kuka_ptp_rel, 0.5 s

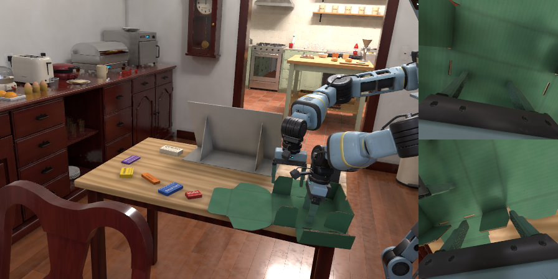R joints 98 8 -106 57 89 -69 -29, 568 -62 61, 0 0 -100, 99 -17 0, 90. L joints 97 16 -114 79 74 -58 66, 517 80 16, 14 -1 -99, -10 -99 0, 85. Torso joints 460. Base. Camera 846 1183 619, 1 -95 -32, -100 -3 5

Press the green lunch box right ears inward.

R: PTP_REL {A1 3.04, A2 4.93, A3 0.19, A4 14.50, A5 -1.79, A6 -1.72, A7 9.36}
R: GRIP(90.3)
L: PTP_REL {A1 0.05, A2 0.05, A3 0.00, A4 0.10, A5 -0.03, A6 -0.01, A7 0.05}
L: GRIP(84.8)
